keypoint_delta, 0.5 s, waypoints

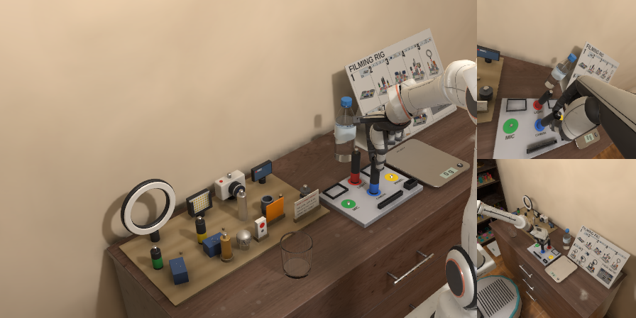R 315 934 1355, -1 100 0, -5 0 100, 6, tips 15 48 176, 23 86 177, 9 64 89, -14 61 79, -31 59 72. Base. Camera 1862, -4 55 83, 100 7 0

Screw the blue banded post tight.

R501500501500499506503499494t517549477i508454476m500500501r500500500l501500500 B500500500
